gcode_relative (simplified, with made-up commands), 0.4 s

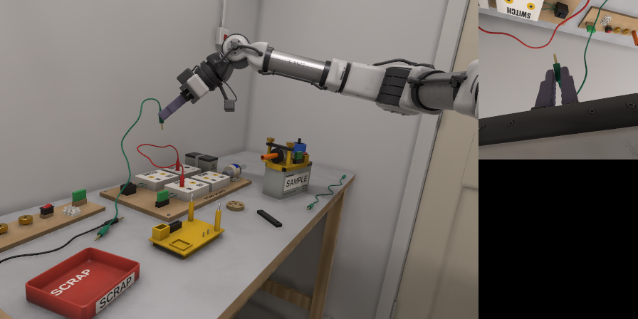R 901 -164 994, 61 36 -70, -56 83 -6, 10. Base. Camera 377 411 1079, 46 -86 -23, -86 -49 10

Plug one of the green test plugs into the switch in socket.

G91 G1 X37.6 Y-21.4 Z-81.8 A4.9 B-2.5 C-2.8 S0.0
